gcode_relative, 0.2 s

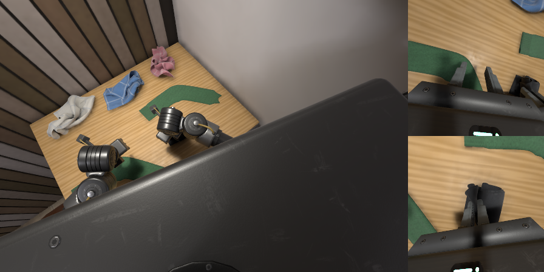R 438 -12 865, 28 8 -96, 55 -83 9, 8. L 419 195 917, 42 4 -91, 29 -95 9, 42. Base. Head -24 68. Camera 102 -23 1572, 34 -15 -93, -41 -91 0

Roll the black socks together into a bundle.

T1 G91 G1 X0.0 Y0.0 Z0.0 A0.0 B0.0 C0.0 S7.7
